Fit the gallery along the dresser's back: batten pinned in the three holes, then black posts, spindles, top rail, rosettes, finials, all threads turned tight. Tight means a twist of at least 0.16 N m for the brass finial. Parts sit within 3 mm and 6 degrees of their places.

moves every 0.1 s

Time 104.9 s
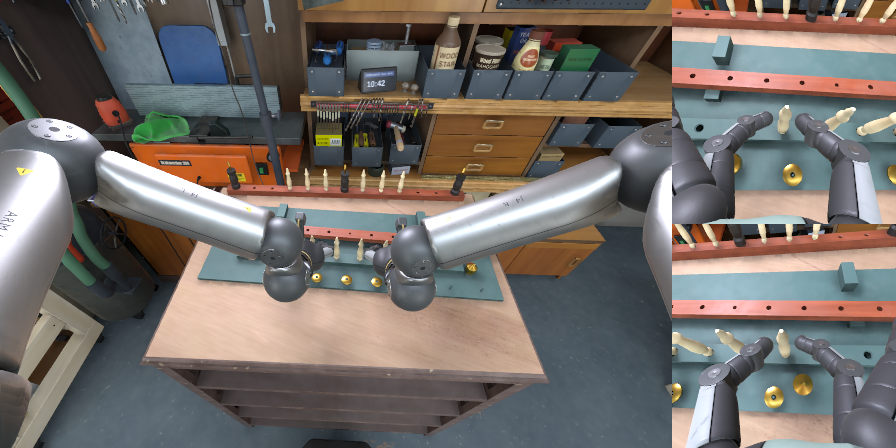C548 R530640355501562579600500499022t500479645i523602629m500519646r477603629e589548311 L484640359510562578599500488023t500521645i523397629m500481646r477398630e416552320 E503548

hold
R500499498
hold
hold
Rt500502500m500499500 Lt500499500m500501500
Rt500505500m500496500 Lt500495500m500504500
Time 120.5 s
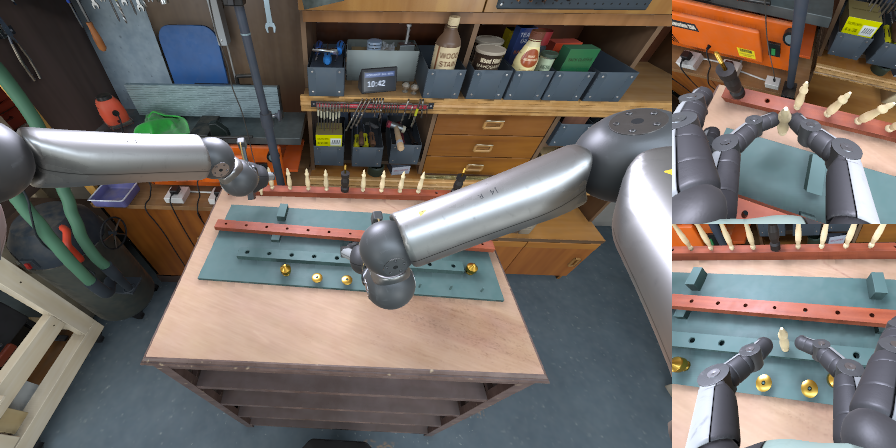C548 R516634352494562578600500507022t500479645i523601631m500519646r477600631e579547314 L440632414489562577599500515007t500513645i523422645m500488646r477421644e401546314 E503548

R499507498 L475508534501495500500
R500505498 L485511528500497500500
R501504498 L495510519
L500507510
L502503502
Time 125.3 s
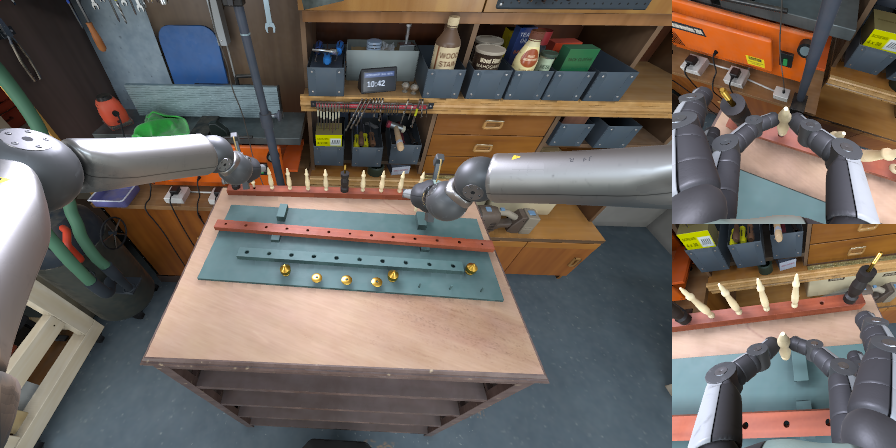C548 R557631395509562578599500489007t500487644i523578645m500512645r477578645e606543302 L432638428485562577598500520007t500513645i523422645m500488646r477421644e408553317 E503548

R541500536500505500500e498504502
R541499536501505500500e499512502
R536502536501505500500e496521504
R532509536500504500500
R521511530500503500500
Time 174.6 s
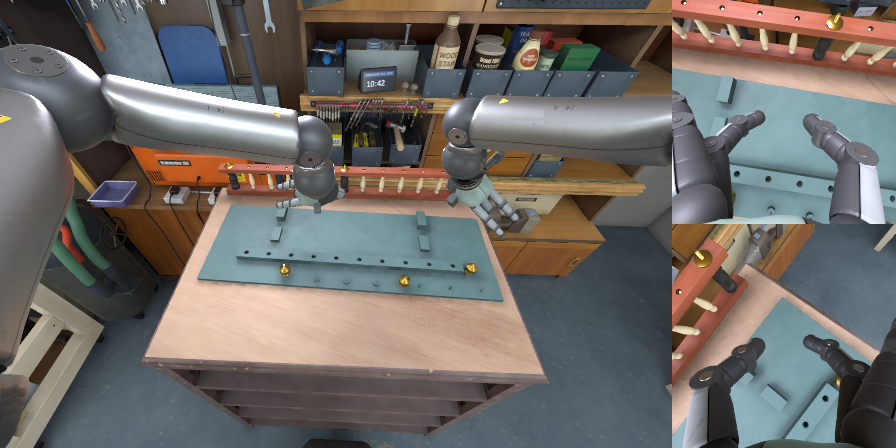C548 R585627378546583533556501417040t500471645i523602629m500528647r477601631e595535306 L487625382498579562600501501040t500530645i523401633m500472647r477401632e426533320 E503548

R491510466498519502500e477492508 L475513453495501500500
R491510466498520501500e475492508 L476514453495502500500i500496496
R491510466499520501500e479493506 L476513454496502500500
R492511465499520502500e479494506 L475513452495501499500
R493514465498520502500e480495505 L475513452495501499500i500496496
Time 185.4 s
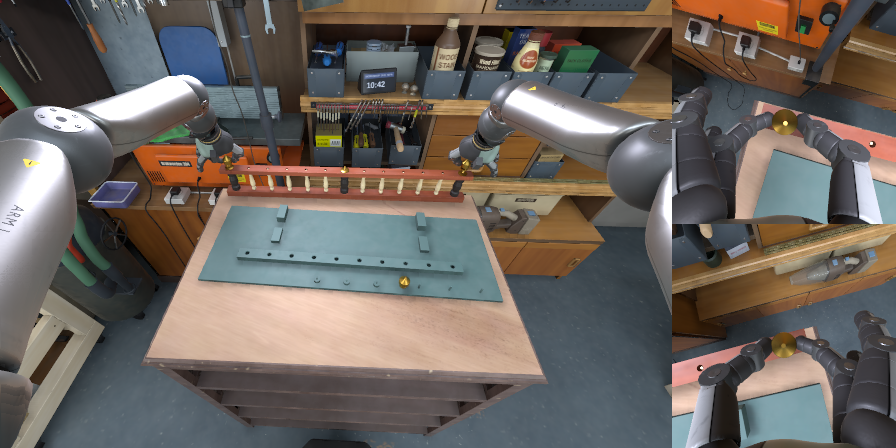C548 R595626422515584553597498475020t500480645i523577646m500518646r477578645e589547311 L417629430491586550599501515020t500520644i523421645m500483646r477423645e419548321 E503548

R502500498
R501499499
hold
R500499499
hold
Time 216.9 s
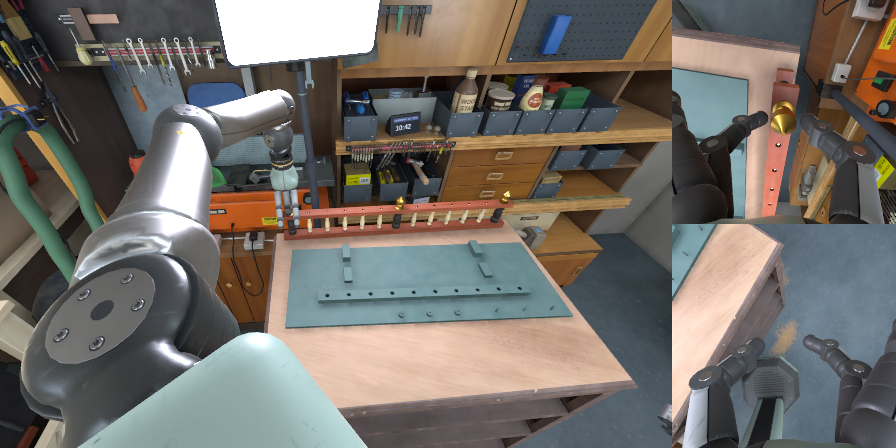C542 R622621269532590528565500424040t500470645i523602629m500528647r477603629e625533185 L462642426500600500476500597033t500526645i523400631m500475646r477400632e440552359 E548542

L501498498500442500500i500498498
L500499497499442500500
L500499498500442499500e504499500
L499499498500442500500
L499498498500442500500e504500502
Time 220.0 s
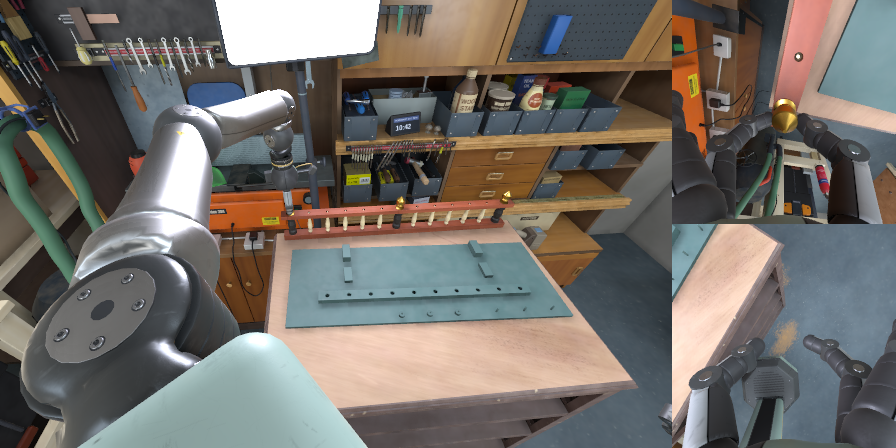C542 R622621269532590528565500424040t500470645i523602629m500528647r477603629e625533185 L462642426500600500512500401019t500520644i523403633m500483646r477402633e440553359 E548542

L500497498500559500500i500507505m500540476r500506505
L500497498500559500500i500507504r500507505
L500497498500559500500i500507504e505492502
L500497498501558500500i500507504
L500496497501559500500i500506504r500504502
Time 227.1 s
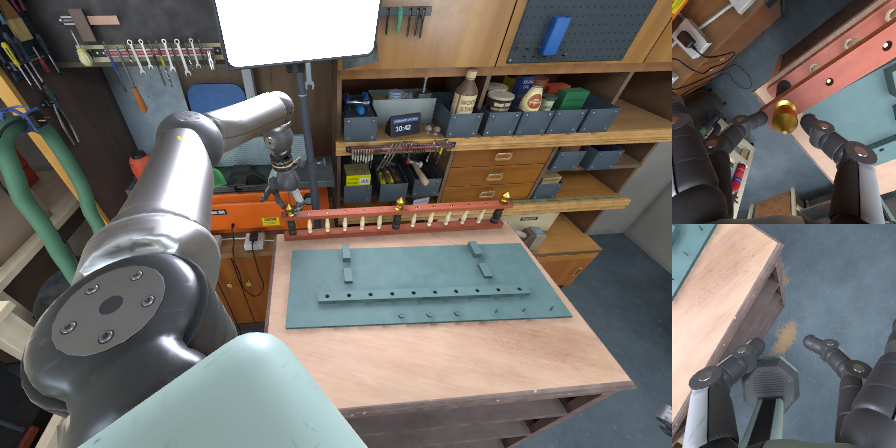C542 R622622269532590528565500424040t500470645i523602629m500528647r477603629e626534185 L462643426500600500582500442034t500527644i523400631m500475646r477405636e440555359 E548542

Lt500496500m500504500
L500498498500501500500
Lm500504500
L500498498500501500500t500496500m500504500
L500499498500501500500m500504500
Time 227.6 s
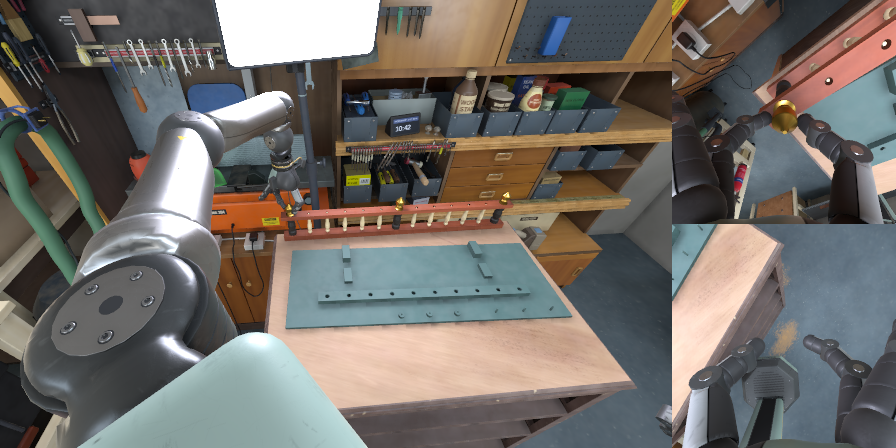C542 R622622269532590528565500424040t500470645i523602629m500528647r477603629e626534185 L462643426500600499581500441025t500523644i523400632m500480646r477401632e440555359 E548542

L500499498500504500500t500496500m500504500
L500498498501523500500t500493498i500498498m500513496r500498498
L500498499501545500500t500482493i500501501m500528487r500501500
L500498499500557500500t500473487i500504503m500540475r500504503
L501498499500559500500i500506505m500538476r500505504
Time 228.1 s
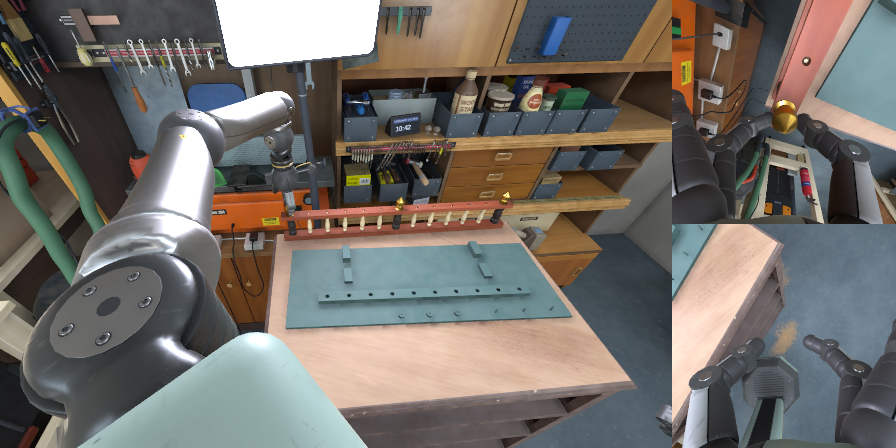C542 R622622269532590528565500424040t500470645i523602629m500528647r477603629e626534185 L462643426500600499526499403019t500520644i523404634m500483646r477406637e440554359 E548542

L501498498501558500500t500472486i500506505m500539476r500504503
L501497498501559500500t500473487i500507505r500502502e502493501
L500497498501560500500i500505503r500502501
L500497499500559500500
L500497498500558500500i500499499r500502501
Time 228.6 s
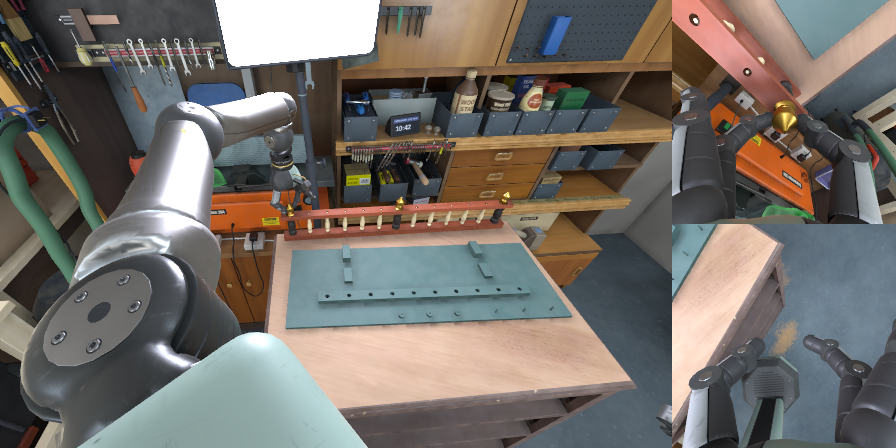C542 R622622269532590528565500424040t500470645i523602629m500528647r477603629e626534185 L462643426500600499426500433019t500520644i523415642m500483646r477411640e441552359 E548542

L500497498501559500500r500505503
L500497498501559500500
L500497498501559501500
L500497498501558501500r500503501
L499497498500559500500e505491501
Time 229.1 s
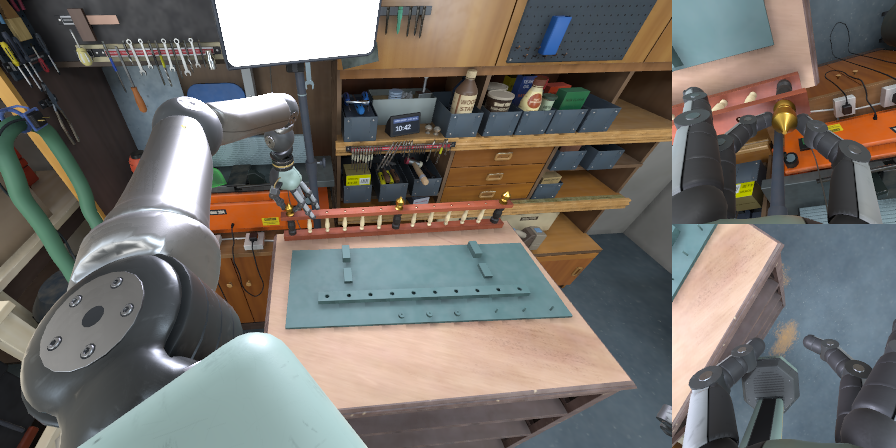C542 R622622269532590528565500424040t500470645i523602629m500528647r477603629e626534185 L462643426500600500407500537019t500520644i523416643m500483646r477417643e440550359 E548542

L499497498500559500500r500502501
L499497498501558500500r500504502e503501501
L499497497501559501500
L499497497500560501500
L499497498500560501500
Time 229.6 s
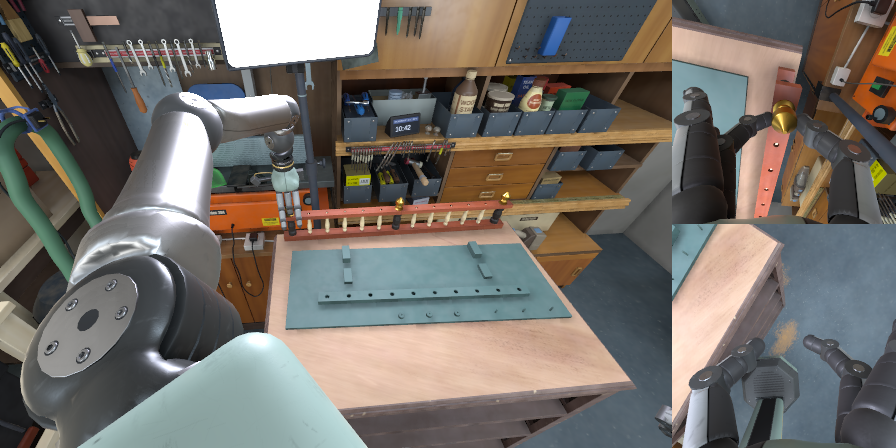C542 R622622269532590528565500424040t500470645i523602629m500528647r477603629e626534185 L463644426500600499491501600019t500520644i523416643m500483646r477421645e441548359 E548542

L499497498501558500500e502503501
L499497498501558500500
L498497498501559500500
L499497498501559501500e503501501
L499497498501559501500
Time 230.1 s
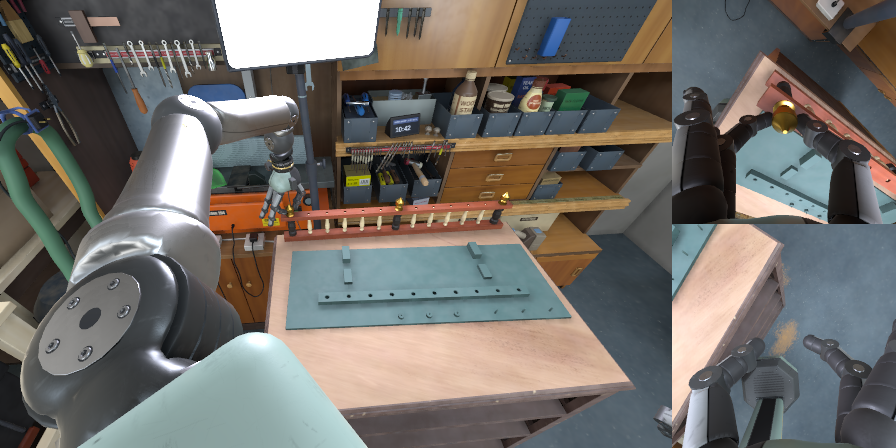C542 R622623269532590528565500424040t500470645i523602629m500528647r477603629e626534185 L462645426500600500585500553019t500520644i523416643m500483646r477421645e440549359 E548542

L499497498500558500500
L499497498500558500500
L499497498501560500500e503499500
L500497498501557500500
L499496498500537501500
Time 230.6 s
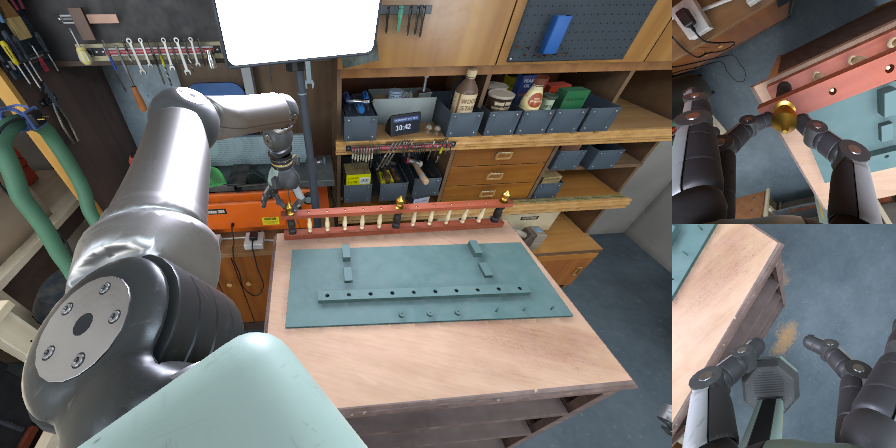C542 R622621269533590528565500424040t500470645i523602629m500528647r477603629e626533185 L462643426501600500588499453019t500520644i523416643m500483646r477421645e440546358 E548542

L500497499500514501500
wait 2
Lt500478490m500533482r500501500
Lt500491497i500498499m500514495
L500497498501499500500t500501500i500499500m500500501r500499500
L500497498501495500500m500499500r500499500
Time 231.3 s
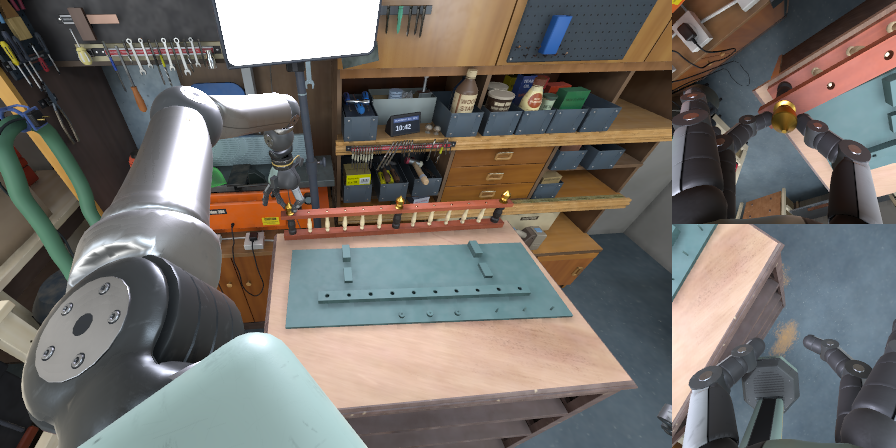C542 R622621269532590528565500424040t500470645i523602629m500528647r477603629e626533185 L462643426500600500586500449022t500521644i523415643m500481647r477421645e441546359 E548542

L500498497500475500500
L500499497500453499500t500500499i500501500m500500499
L499499498500443499500t500502500i500497498m500498499r500496498
L499499498499442500500t500504500i500498499m500496499
L500499497499442500500t500505500i500499500
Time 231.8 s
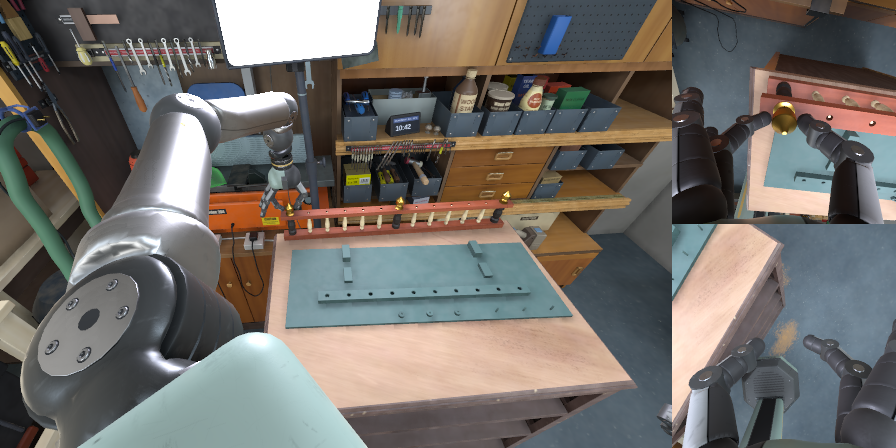C542 R622621269532590528565500424040t500470645i523602629m500528647r477603629e626533185 L462643426500600500596500527027t500524644i523413641m500478646r477418644e441549359 E548542

L501499497500442500500t500503500i500496498m500497500r500495497e504503501
L500499498500442500500i500492494r500488493
L501498498500441499500t500500501i500494496m500499501r500487491
L500499497500441500500i500489492r500489492
L499499498500442500500i500491493r500496496
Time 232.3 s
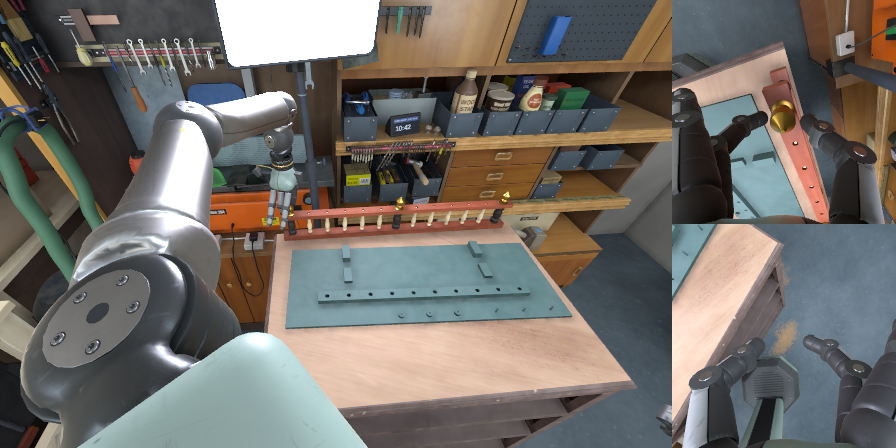C542 R622622269532590528565500424040t500470645i523602629m500528647r477603629e626534185 L462643426500600500520500598034t500527645i523407638m500475647r477406636e440552359 E548542

L499499498500441500500i500495496r500495496
L500499498500441500500i500496497
L500499497500441500500i500496497
L500499498500441499500r500496497e504499500
L500499498500441499500i500496496r500496497
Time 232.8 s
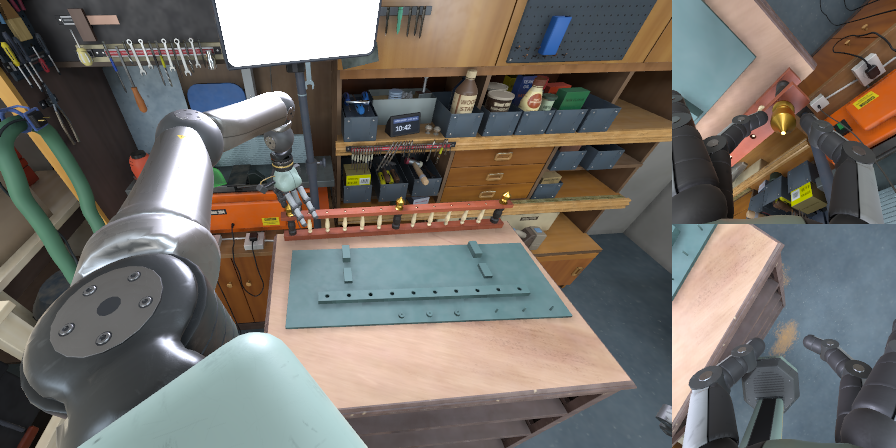C542 R622622269532590528565500424040t500470645i523602629m500528647r477603629e626534185 L462644426500600500422500562033t500526645i523401633m500475647r477402633e440555359 E548542

L501499498500441500500r500496496
L500499498499441500500i500496496r500497497e507501503
L500498498500442499500i500497498r500496496
L500497498500441500500r500496496e504499500
L499498497500441500500i500496496
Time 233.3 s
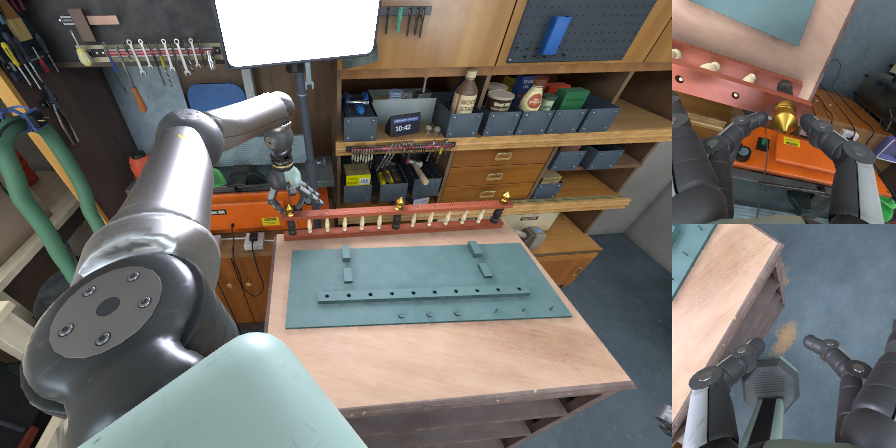C542 R622622269532590528565500424040t500470645i523602629m500528647r477603629e626534185 L462644426500600500409500458033t500526645i523400631m500475647r477401632e440554359 E548542

L500498498500441500500i500498498e505500502
L499499498500441500500
L500498498500441499500e503500500
L499499497500442499500
L500499498500442500500e504499502
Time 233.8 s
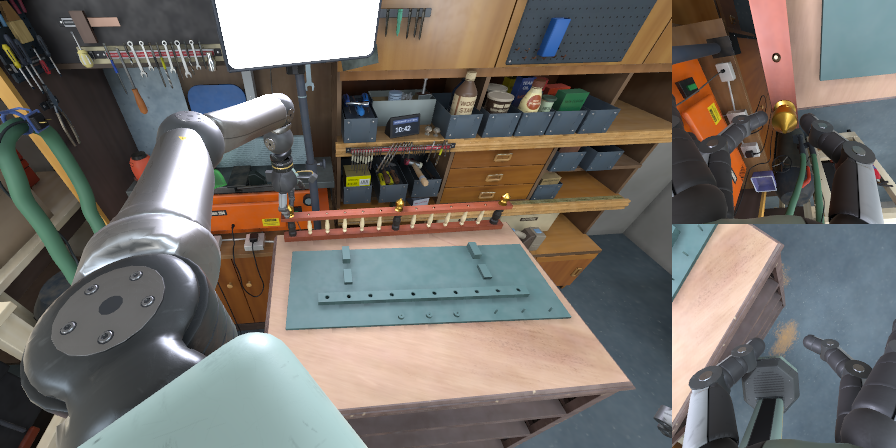C542 R622623269532590528565500424040t500470645i523602629m500528647r477603629e626534186 L462644426501600500497500400033t500526645i523398629m500475647r477401633e440556359 E548542

L499500497500442500500
L501497498500441500500
L500498497500445500500
L500499497500466500500
L499499498500487500500
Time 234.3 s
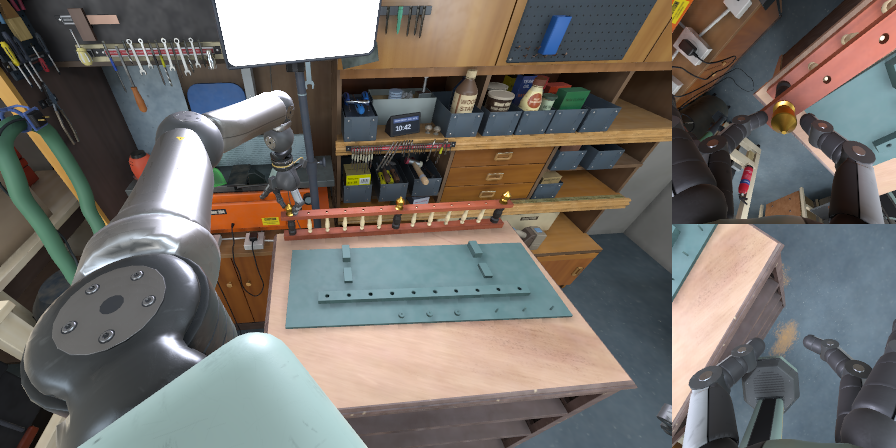C542 R622621269532590528565500424040t500470645i523602629m500528647r477603629e626534185 L462643426500600500579500439033t500526645i523398629m500475647r477401633e440555359 E548542

hold
hold
Lt500498500m500502500
L500498498500501500500t500495500m500505500
Lt500495500m500505500
L500498498500501500500t500495500m500505500
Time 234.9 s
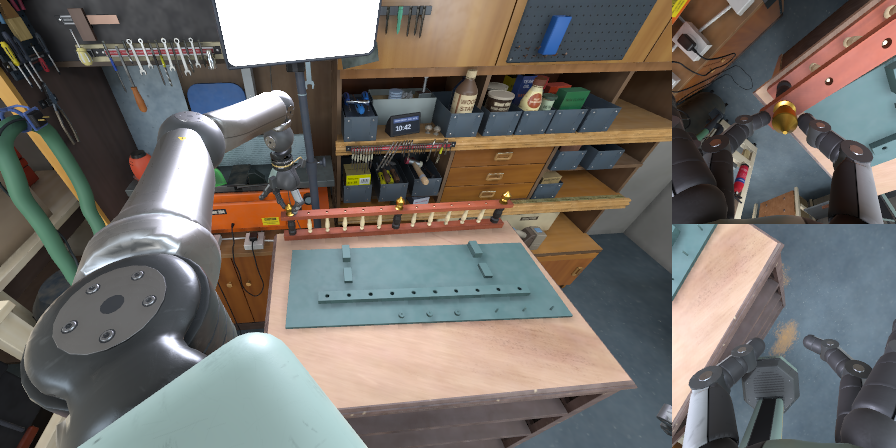C542 R622621269532590528565500424040t500470645i523602629m500528647r477603629e626534185 L462643426500600500580500440026t500523645i523398629m500479647r477401633e440555359 E548542

L500498498500502500500t500497500m500505500
L500499498500506500500t500499500m500501500
L500499498501525500500t500489496i500502502m500516494r500498498
L500498498501546500500t500478490i500506505m500531484r500501500
L500498498500556500500t500471485m500541475r500504503
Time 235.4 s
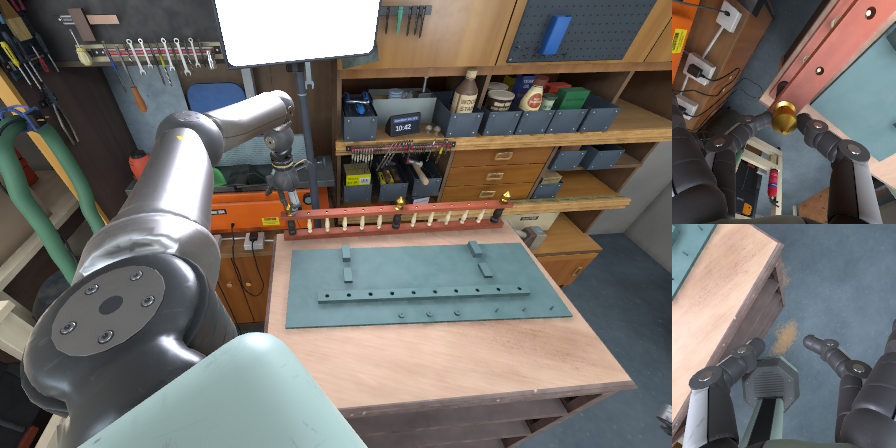C542 R622621269532590528565500424040t500470645i523602629m500528647r477603629e626534185 L462643426500600500552500415021t500521645i523400631m500482646r477403634e440555359 E548542

L500498498500558500500i500506505r500505503e506494502
L500497499500558500500t500472486i500506505r500503502
L500497498500559500500i500507505r500501501
L500497498501558500500i500507505r500499500
L500497498501559500500
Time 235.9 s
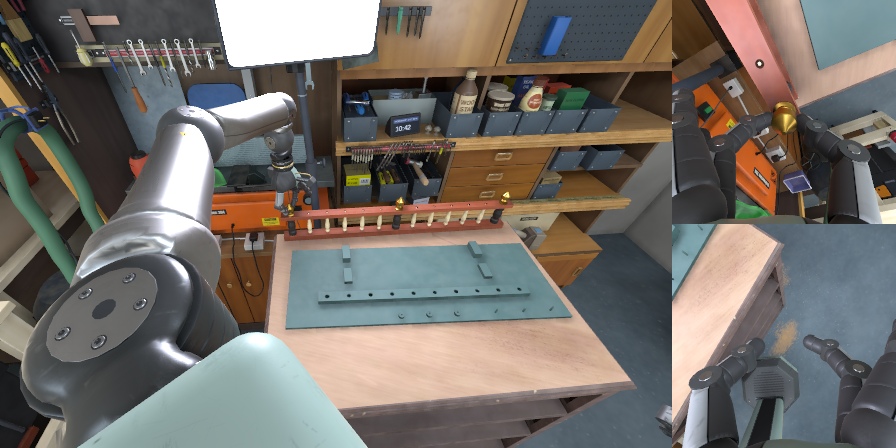C542 R622622269532590528565500424040t500470645i523602629m500528647r477603629e626534185 L462644426500600500448500414019t500520644i523409639m500482646r477411640e440553359 E548542

L500497498500559500500i500505503e507493502
L500497498500558501500r500502501
L500496498501559501500
L500496498501559500500i500503501r500503502
L500496498500559500500i500503501r500503502
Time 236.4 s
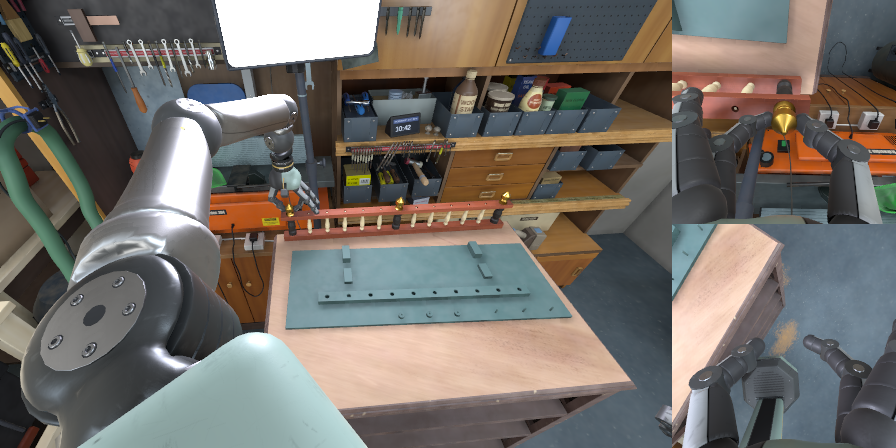C542 R622622269532590528565500424040t500470645i523602629m500528647r477603629e626534185 L462644426501600500400501508019t500520644i523415642m500482646r477413641e440550358 E548542

L500497498500558501500i500503502
L500497498501558501500i500505502r500501500
L500497497501558501500
L500497498500559500500i500502501r500501500
L500497498500559500500i500502501r500503502e504501502
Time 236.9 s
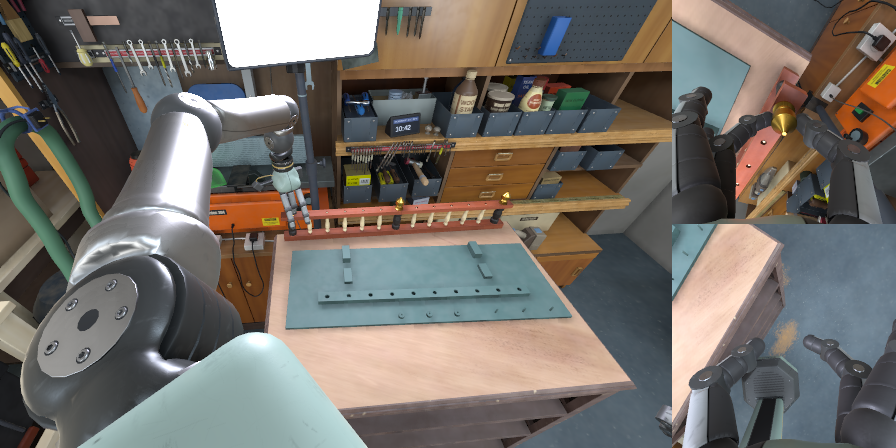C542 R622622269532590528565500424040t500470645i523602629m500528647r477603629e626534185 L462644426501600499461501592019t500520644i523421645m500482646r477416642e441548359 E548542

L500496498501558501500r500504502
L500497498501558501500e503501501
L500496498501559500500
L499497498501559500500e501503501
L499497498501559500500r500502501
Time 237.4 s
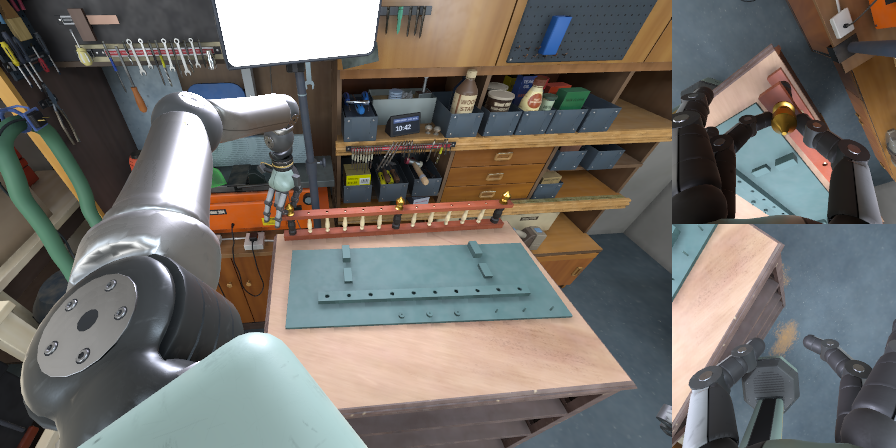C542 R622622269532590528565500424040t500470645i523602629m500528647r477603629e626534185 L462644426500600499564500576019t500520644i523423645m500482646r477420644e441549359 E548542

L499497498501559500500
L500497498501559500500
L500496498501558500500
L499496498501558500500
L499496498501554500500
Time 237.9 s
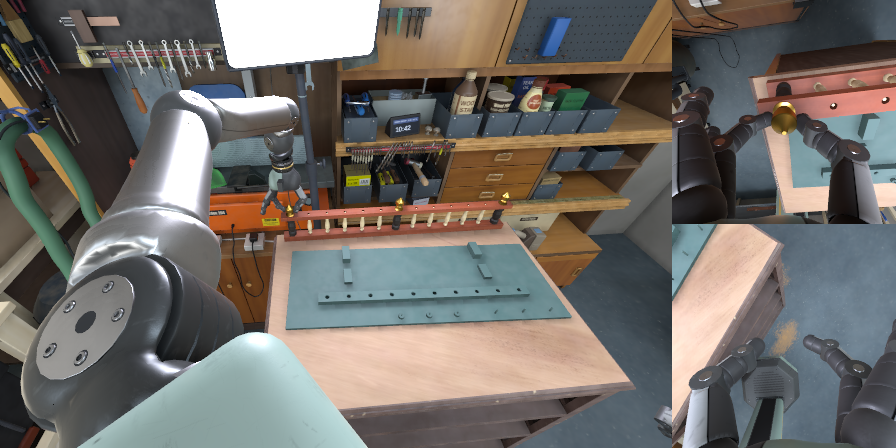C542 R622623269532590528565500424040t500470645i523602629m500528647r477603629e626534185 L462645426501600500597499478019t500520644i523423645m500483646r477421645e441547358 E548542

L499496498500535501500
hold
L499497498500501500500
hold
Lt500479491m500532484
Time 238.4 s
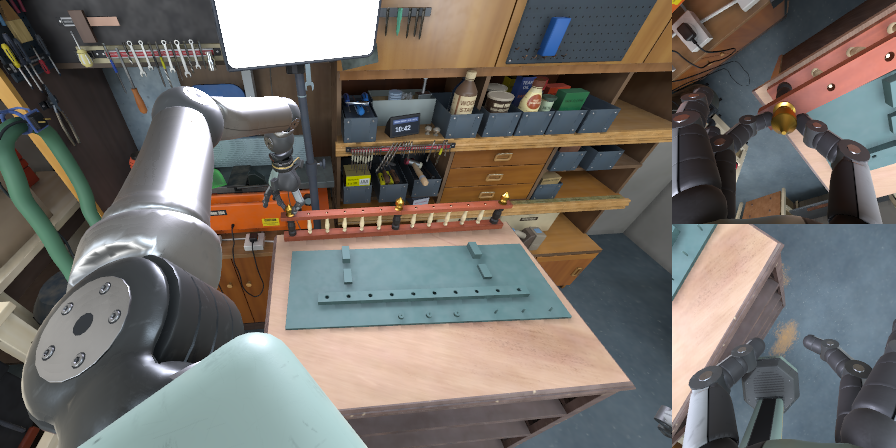C542 R622623269532590528565500424040t500470645i523602629m500528647r477603629e626534185 L462645426500600499586500449019t500520644i523423645m500482646r477421645e442546359 E548542

Lt500493498m500512496e502505501
Lt500501500m500500501
L499497497500499500500m500499500
L500497497500494500500t500500499
L500498497500475500500m500499499
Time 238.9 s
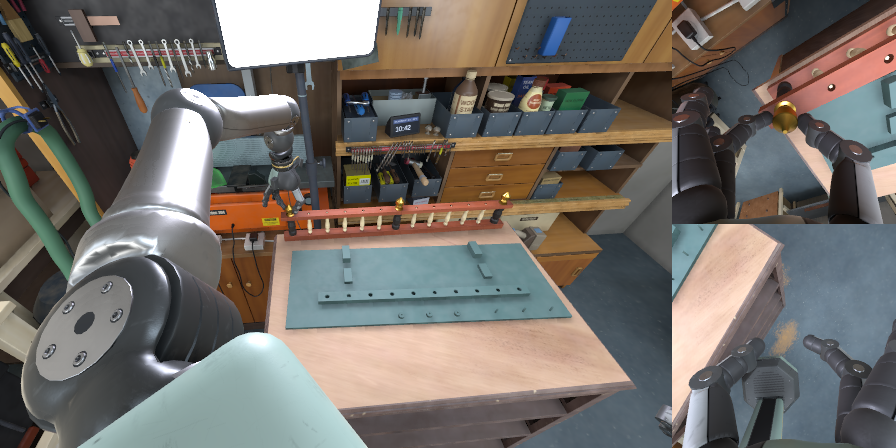C542 R622622269532590528565500424040t500470645i523602629m500528647r477603629e626534185 L462644426500600500588500452024t500523645i523423645m500481647r477421645e441547359 E548542

L500499498500454499500t500501499m500497499
L499500498500443499500t500503500m500496500
L500500498500442500500t500504500m500497500
L500499497500442500500t500502500i500494497m500497500r500494497
L501499497500441500500i500488493r500488493
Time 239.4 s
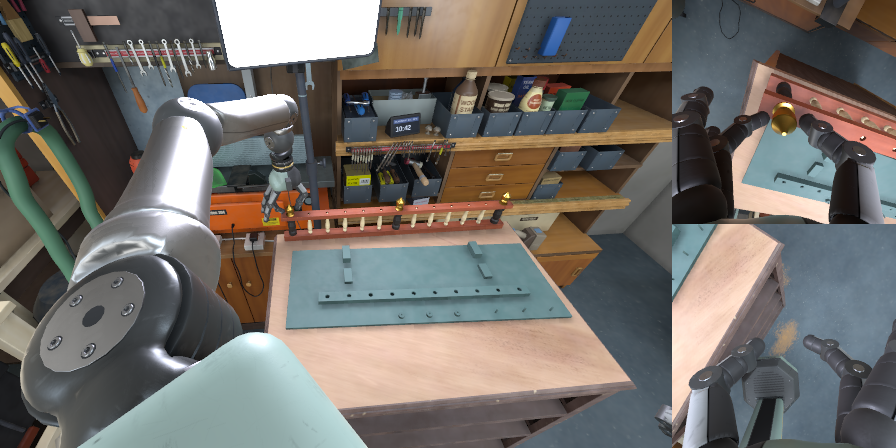C542 R622622269532590528565500424040t500470645i523602629m500528647r477603629e626534185 L462644426500600500589500547031t500526644i523422645m500477646r477420645e440550359 E548542

L501498497500441500500i500486492r500484490
L500498497500442500500t500501500i500487492r500487491
L500499498500441499500i500489492r500488491e503502501
L500500498500442499500i500490493
L501498498500443500500i500492494r500494496
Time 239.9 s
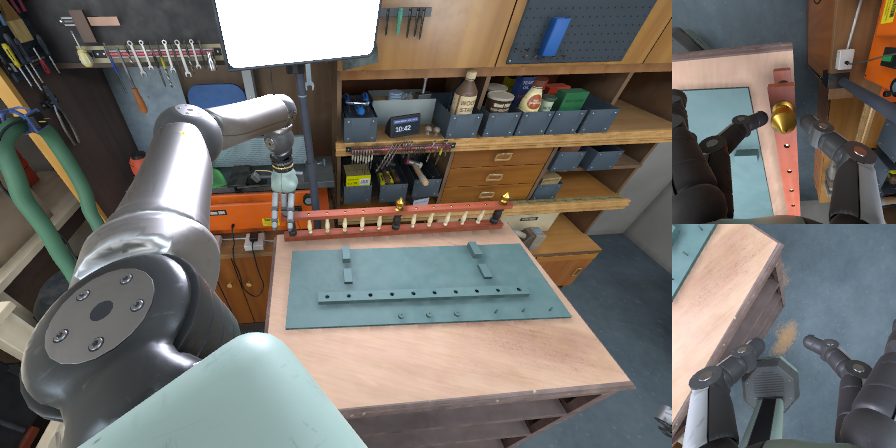C542 R622622269532590528565500424040t500470645i523602629m500528647r477603629e626534186 L462644426500600500498500600033t500526644i523402633m500475646r477401632e440553359 E548542

L500499498499442500500
L501499498500441499500t500500501r500499499
L500499498500441500500
L499498498500442500500r500498498e504500501
L500498498500443500500
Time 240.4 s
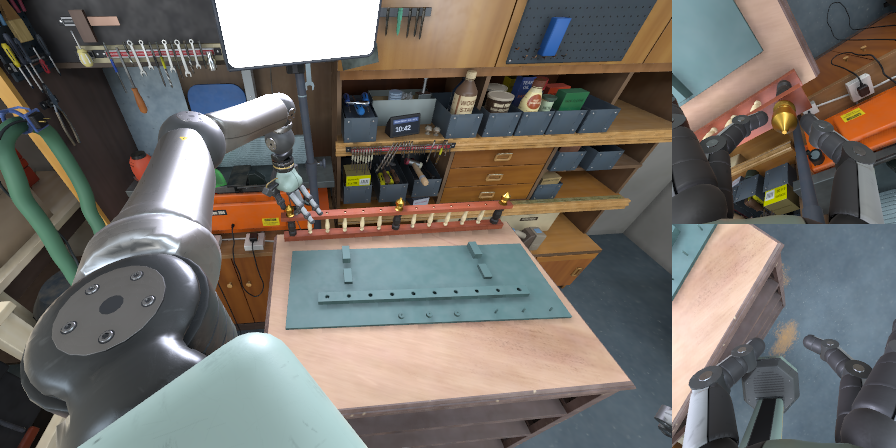C542 R622622269532590528565500424040t500470645i523602629m500528647r477603629e626534185 L462644426500600500410500544033t500527645i523398629m500475646r477400632e440555359 E548542

L500498498500442499500e504500501
L500499498500441499500e504498500
L499499498500442500500r500497497
L500499498499442500500e505501501
Re499500501 L500498498500441500500
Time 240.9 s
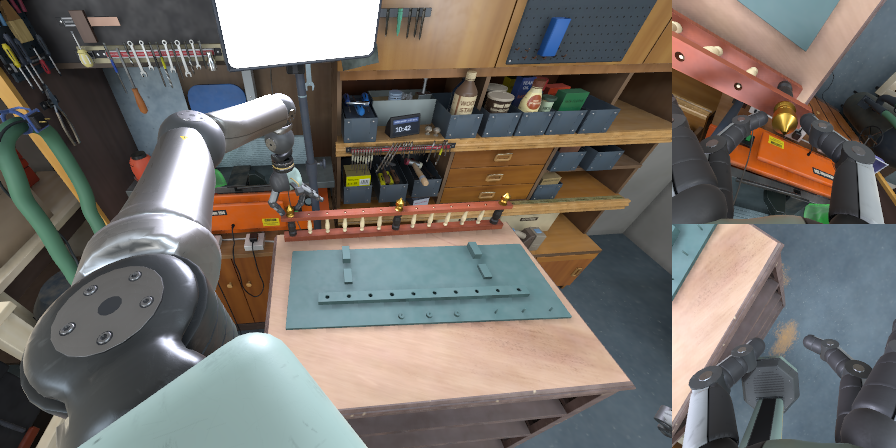C542 R622622269532590528565500424040t500470645i523602629m500528647r477603629e626534185 L463644426500600500420500440033t500526645i523398629m500475646r477400631e441554359 E548542

L499497498500442500500
L499498497500441499500
L498500497500442500500e503503500
L500499498500441500500e504498502
L501498498500442500500
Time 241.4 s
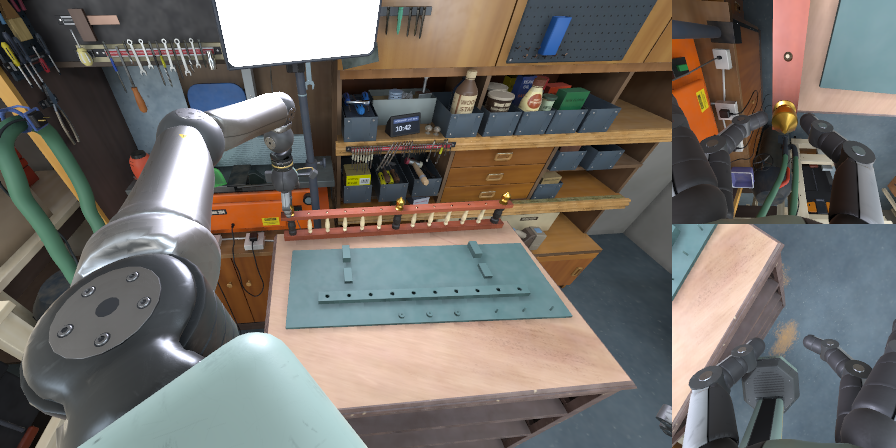C542 R622622269532590528565500424040t500470645i523602629m500528647r477603629e626533185 L462644426500600500516500401033t500526645i523398629m500475646r477400631e440554359 E548542

L500498498500441500500
L500499498500446500500
L499499497500465500500
hold
hold
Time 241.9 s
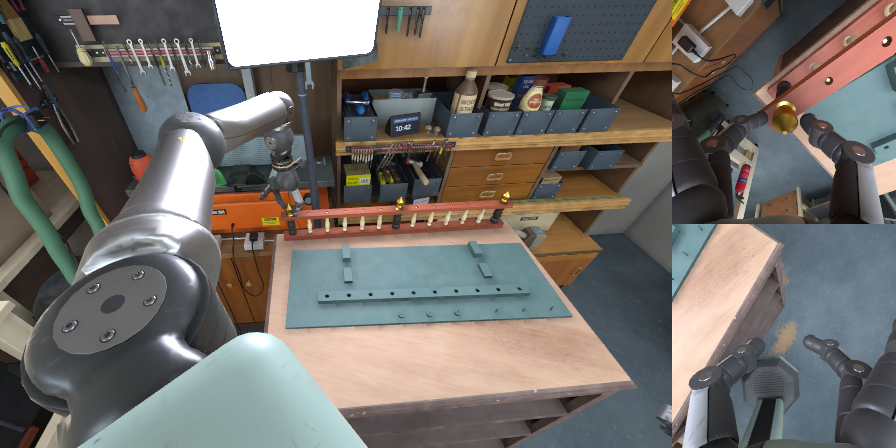C542 R622622269532590528565500424040t500470645i523602629m500528647r477603629e625533185 L462643426500600500579500439033t500526645i523398629m500475646r477400631e440556359 E548542

hold
Lt500498500m500501501r500498498
Lt500494500m500504501
L500499498500501499500m500505500
L500499498500502499500t500494500m500506500r500497497
Lt500499500m500506500
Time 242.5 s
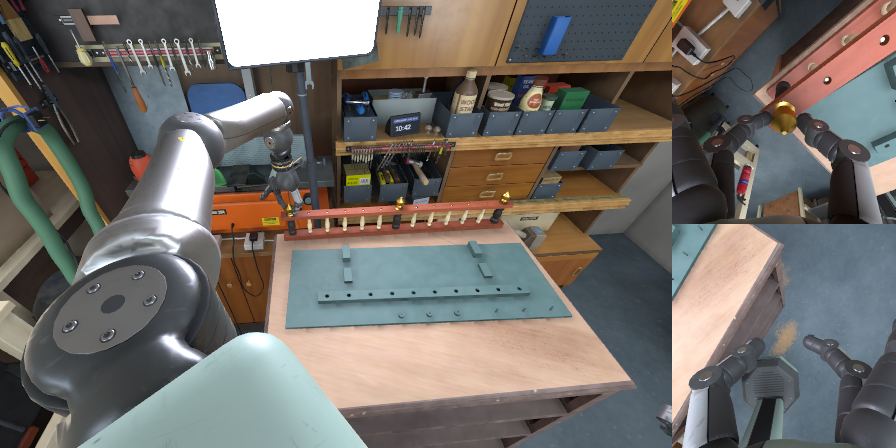C542 R622622269532590528565500424040t500470645i523602629m500528647r477603629e625533185 L462643426501600500578499437024t500522646i523398629m500480647r477401632e440556359 E548542

L500498498501505500500t500498499m500502499
L500498498501526500500t500488495i500501501m500517493r500498498
L500498499500547501500t500477490i500504504m500532484r500501501e508494503
L500498499500558501500t500470485i500507506m500540475r500504503
L500497498501558500500i500507506m500539477r500506504
